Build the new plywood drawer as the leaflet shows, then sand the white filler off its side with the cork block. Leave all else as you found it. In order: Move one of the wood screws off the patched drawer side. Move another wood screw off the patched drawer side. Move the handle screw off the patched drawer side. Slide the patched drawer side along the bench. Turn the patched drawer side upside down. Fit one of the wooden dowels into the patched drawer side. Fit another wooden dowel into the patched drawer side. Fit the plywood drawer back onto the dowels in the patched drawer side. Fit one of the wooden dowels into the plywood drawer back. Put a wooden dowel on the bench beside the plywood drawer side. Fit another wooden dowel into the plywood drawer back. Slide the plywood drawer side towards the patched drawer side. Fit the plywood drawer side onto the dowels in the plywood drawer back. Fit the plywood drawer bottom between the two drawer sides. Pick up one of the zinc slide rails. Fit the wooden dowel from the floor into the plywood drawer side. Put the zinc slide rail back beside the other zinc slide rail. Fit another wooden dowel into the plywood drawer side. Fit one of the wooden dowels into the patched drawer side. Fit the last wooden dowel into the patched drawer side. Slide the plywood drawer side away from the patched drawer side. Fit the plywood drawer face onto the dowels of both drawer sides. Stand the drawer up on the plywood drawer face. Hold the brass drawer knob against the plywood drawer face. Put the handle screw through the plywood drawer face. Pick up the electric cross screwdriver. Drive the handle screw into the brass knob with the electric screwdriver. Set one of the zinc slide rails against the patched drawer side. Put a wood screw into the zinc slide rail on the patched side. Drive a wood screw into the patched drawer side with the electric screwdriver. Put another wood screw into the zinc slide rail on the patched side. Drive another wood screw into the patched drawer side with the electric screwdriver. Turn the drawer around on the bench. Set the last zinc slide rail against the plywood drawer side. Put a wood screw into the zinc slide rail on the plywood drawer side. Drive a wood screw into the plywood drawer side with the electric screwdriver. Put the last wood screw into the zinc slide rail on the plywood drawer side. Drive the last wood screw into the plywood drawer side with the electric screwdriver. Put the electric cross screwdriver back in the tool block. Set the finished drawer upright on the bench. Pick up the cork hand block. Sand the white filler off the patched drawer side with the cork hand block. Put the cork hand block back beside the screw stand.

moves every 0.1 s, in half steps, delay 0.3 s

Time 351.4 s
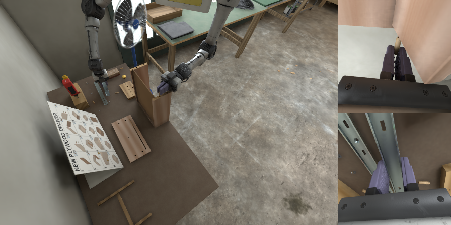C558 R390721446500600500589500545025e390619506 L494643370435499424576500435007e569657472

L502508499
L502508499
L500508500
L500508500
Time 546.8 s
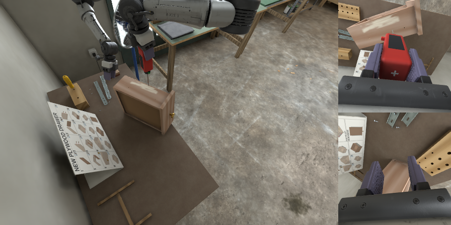C558 R411689431486589458531545584045e378607509 L482601383514599509557499418042e557559382

R443574547531560478500
R453560537524550482500
R466542528516536488500
R482520513508518494500
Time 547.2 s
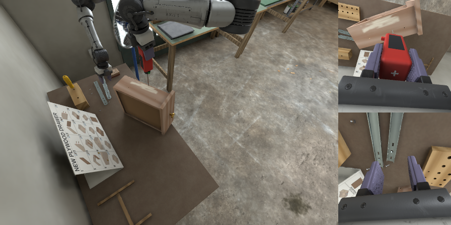C558 R399704440491598482568520570045e379610508 L482601383515599509557499418042e557559382

R494506505503506498500
hold
hold
R498522501
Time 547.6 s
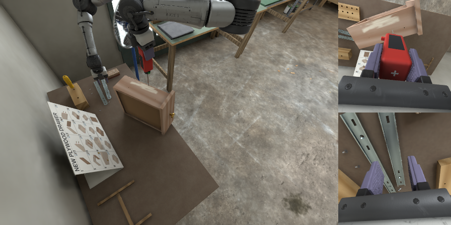C558 R390716447500600500589500545045e380614507 L482601383515599509557499418042e557559382

R498542501
R500548500
R502542499
R500534500
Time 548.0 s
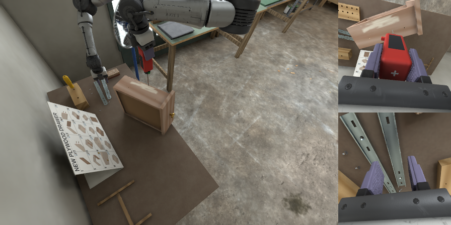C558 R389717447500600500590500545045e381615506 L482601383514599509557499418042e557559382

R500526500
R499514498
hold
R499500498
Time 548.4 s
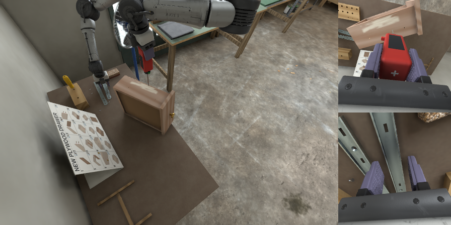C558 R389727447500600500589500545045e384621503 L482601383515599509557499418042e557559382

R498500501501500502460
R500500500501500502460
R502500499500500500460
R500500500500500500460
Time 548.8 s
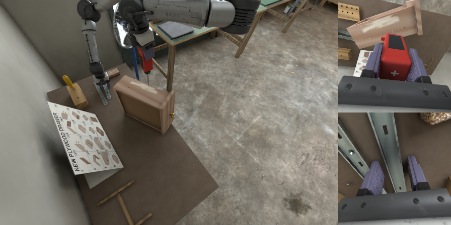C558 R389728447500600500589500545045e384622503 L482601383514599509557499418042e557559382

R498500501500500500466
hold
hold
hold
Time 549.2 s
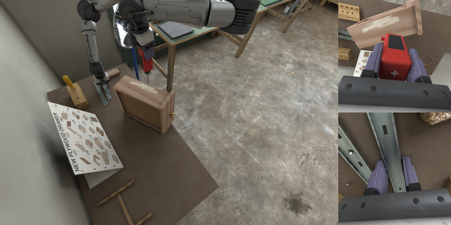C558 R389729447500600500589500545025e384622502 L482601383515599509557499418042e557559382

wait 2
R499484498 L523478488
R500468497e489476505 L546458478
R504446485500498500500e485466506 L557450473
R507430472500494500500e484462502 L554450473
R505416456499490498500e486460495 L554450473e550462511
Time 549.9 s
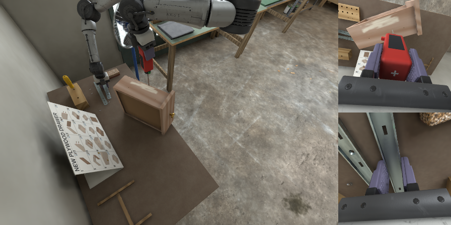C558 R389728448500600501589500545025e384621503 L484600382515599509557499418042e558558381

R510412443499488498500e491462484 L551452475e547456513
R513410436499488498500e493464478 L534470482e530474508
R513412436500488500500e495466474
R509412438500486500500e497466472 L498498501
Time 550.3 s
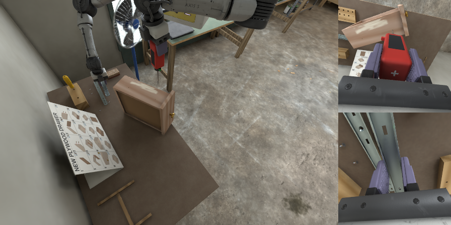C558 R390713442500600500588500548025e381613503 L496589376514599509557499418042e570553382

R511410437499486498500e499466468 L498498501
R514410435499486498500
R514412435499488498500
R511412437499488498500
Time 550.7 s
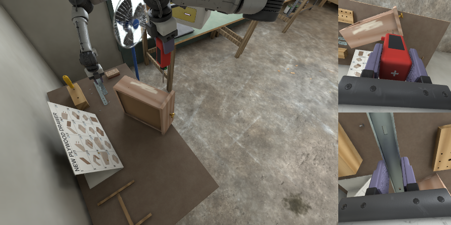C558 R393694429500600499583500556025e380606498 L500586374514599509557499418042e573550383

R512412439500486500500
R514412438500486500500e511464455
R515414437499488498500e512462456
R523422441499488498500e516466454
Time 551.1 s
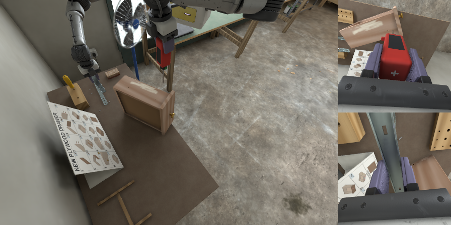C558 R395678417501600499578500563025e380599491 L500586374514599509557499418042e573549383

R533434446500486500500
R548450450500486500500
R560464456497488500500
R574480463497488500500
